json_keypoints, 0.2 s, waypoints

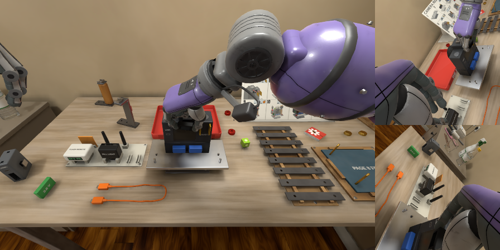R 478 7 192, 30 -6 -95, 19 98 0, 20, tips 14 22 124, 15 70 125, 6 45 63, -10 43 56. L 388 276 319, 0 0 -100, -77 64 0, 14, tips 15 -32 124, 23 -61 126, 7 -62 125, -10 -40 66. Base. Head 0 40. Camera 189 0 438, 77 0 -64, 0 -100 0
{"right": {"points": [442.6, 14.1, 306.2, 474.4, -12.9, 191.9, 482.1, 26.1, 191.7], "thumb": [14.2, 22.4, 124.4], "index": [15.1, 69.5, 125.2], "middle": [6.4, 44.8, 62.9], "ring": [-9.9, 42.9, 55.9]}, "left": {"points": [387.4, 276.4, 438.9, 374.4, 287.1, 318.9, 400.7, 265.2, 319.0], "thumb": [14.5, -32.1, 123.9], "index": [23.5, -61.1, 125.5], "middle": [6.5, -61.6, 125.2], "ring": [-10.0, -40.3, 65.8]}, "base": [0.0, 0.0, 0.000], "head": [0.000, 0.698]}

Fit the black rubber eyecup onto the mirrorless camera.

{"right": {"points": [444.1, 14.0, 307.3, 477.9, -5.4, 193.2, 482.7, 19.0, 193.1], "thumb": [15.4, 41.6, 120.1], "index": [17.9, 50.9, 120.4], "middle": [6.4, 44.8, 62.8], "ring": [-9.8, 42.9, 55.8]}, "left": {"points": [387.3, 276.5, 438.9, 374.4, 287.2, 318.9, 400.7, 265.3, 318.9], "thumb": [14.5, -32.2, 123.9], "index": [22.9, -61.0, 125.6]}, "base": [0.1, 0.0, 0.000]}
